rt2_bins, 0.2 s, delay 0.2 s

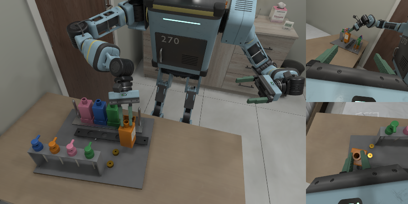R 598 -92 986, 58 28 -77, 43 -90 0, 22. L 331 324 1052, 38 -92 -7, -92 -39 8, 110. Base. Camera 1041 139 1560, -70 -20 -69, -30 95 3

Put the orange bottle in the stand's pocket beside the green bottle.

0 119 125 128 128 130 156 225 128 128 128 128 128 128 0 128 128 128
